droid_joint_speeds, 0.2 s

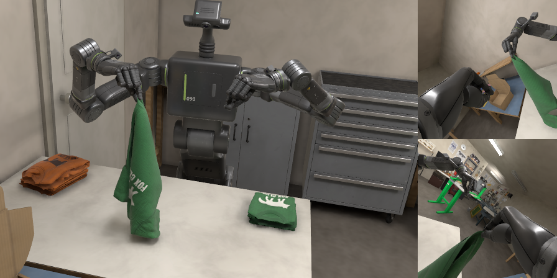R joints 70 32 -21 89 92 -77 -22, 538 -126 1237, 25 52 -82, 35 74 57, 0, tips 15 42 126, 17 52 126, 7 45 63, -10 43 56, -22 41 51. L joints 82 51 -51 93 112 -51 -24, 539 144 1238, 31 -53 -79, -39 68 -62, 0, tips 10 -46 122, 21 -48 125, 6 -44 71, -10 -41 64, -22 -40 57. Torso joints 310. Base. Camera 1689 217 1590, -92 -10 -37, -13 99 7

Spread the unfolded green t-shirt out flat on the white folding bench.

[0.00, 0.00, 0.00, 0.00, 0.00, 0.00, 0.00, 1.00, 0.000, 0.000, 0.000, 0.000, 0.000, 0.000, 0.000, 0.000, 0.000, 0.000, 0.000, 0.000, 0.000, 0.000, 0.000, 0.00, 0.00, 0.00, 0.00, 0.00, 0.00, 0.00, 1.00, 0.000, 0.000, 0.000, 0.000, 0.000, 0.000, 0.000, 0.000, 0.000, 0.000, 0.000, 0.000, 0.000, 0.000, 0.000, 0.000, 0.000, 0.000, 0.00]
